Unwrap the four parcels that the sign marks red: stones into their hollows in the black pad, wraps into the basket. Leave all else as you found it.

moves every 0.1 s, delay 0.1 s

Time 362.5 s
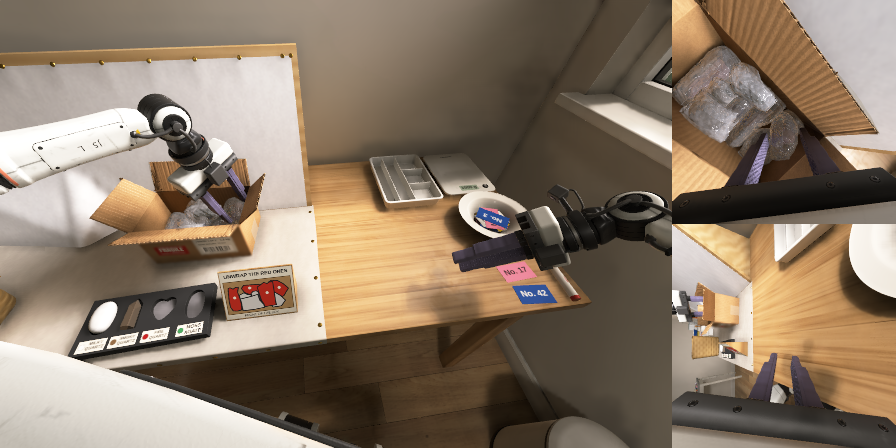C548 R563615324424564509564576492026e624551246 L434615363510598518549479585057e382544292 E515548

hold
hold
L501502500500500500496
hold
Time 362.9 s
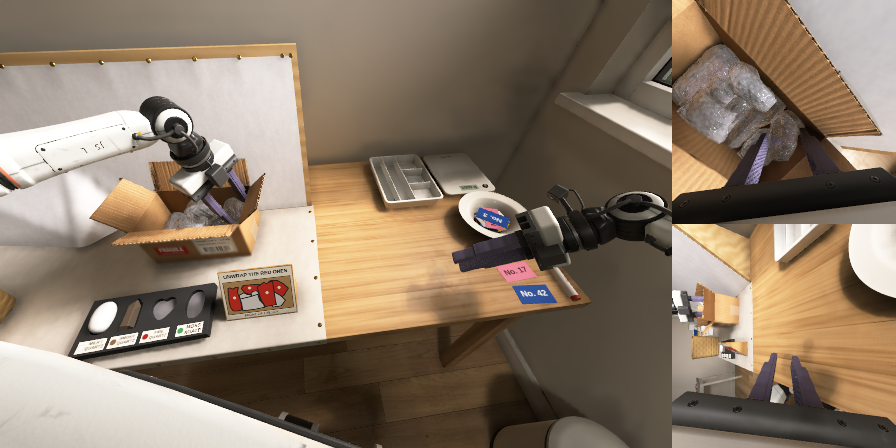C548 R563615324424564509564576492026e624551246 L435616363510598518549479585057e382544292 E515548

hold
hold
L501501500500501500496
hold
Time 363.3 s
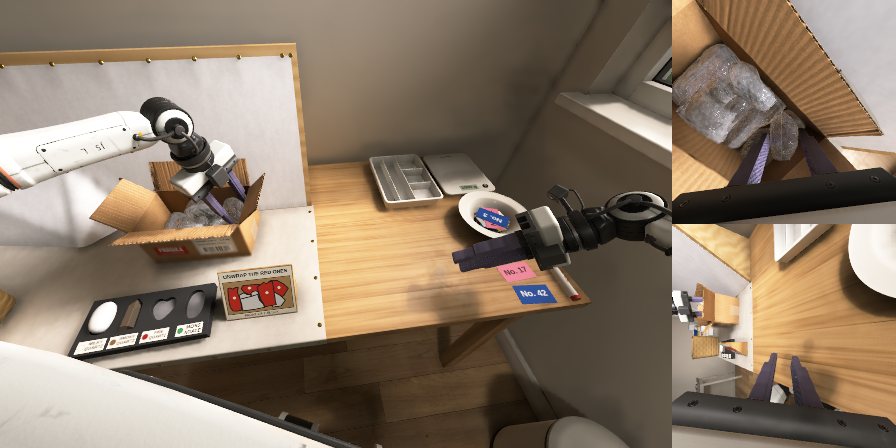C548 R563615324424564509564576492026e624551246 L435616363510598518549479585053e382544292 E515548

L500500500500500500496
hold
L500500501500500499496
hold
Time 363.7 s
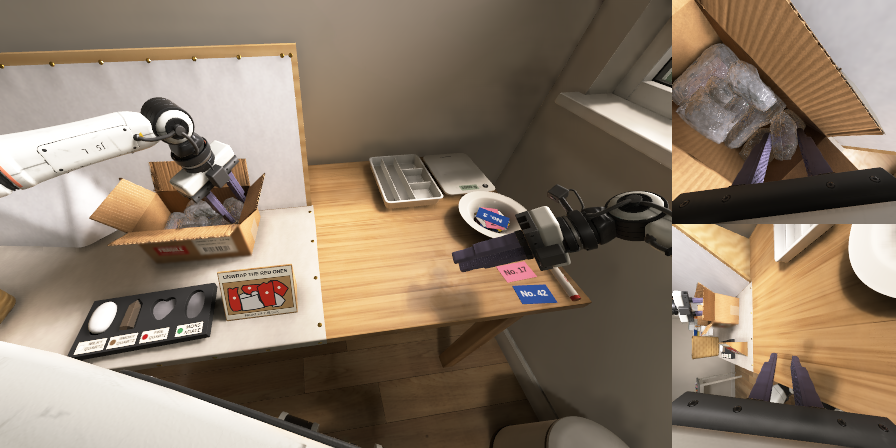C548 R563615324424564509564576492026e624551246 L435616363510598518549479585046e382544292 E515548

L500500500500500500496
L500500500
L500500500500500500496
hold
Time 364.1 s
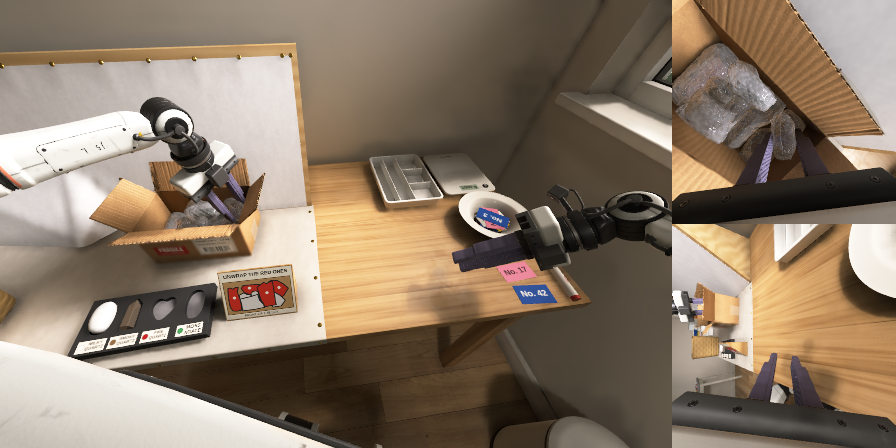C548 R563615324424564509564576492026e624551246 L435616363511598518549479585040e382544292 E515548

L500500501500500500496
hold
L500500500500500500496
hold
